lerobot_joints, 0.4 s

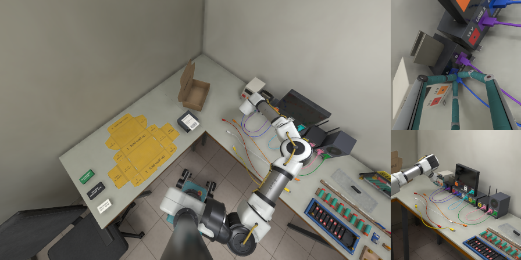R joints 115 18 -125 67 -112 55 84, 869 -160 46, 67 -25 -69, -65 24 -72, 7, tips 0 -4 196, 12 6 198, -12 5 198. Torso joints 232. Base. Camera 164 20 929, 34 16 -93, 42 -91 0
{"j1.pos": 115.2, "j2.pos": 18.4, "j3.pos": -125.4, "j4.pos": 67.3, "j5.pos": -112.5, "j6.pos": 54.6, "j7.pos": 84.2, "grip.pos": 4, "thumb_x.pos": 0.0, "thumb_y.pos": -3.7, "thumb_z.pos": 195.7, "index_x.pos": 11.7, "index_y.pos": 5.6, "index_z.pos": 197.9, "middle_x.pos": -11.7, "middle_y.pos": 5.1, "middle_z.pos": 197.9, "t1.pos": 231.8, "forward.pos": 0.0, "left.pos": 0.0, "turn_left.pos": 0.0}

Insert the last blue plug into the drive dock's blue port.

{"j1.pos": 113.9, "j2.pos": 18.1, "j3.pos": -124.8, "j4.pos": 63.4, "j5.pos": -111.8, "j6.pos": 53.3, "j7.pos": 81.3, "grip.pos": 0, "thumb_x.pos": 0.0, "thumb_y.pos": -2.9, "thumb_z.pos": 195.3, "index_x.pos": -1.1, "index_y.pos": -0.8, "index_z.pos": 193.2, "middle_x.pos": 2.3, "middle_y.pos": -1.0, "middle_z.pos": 193.0, "t1.pos": 231.7, "forward.pos": 0.0, "left.pos": 0.0, "turn_left.pos": 0.0}
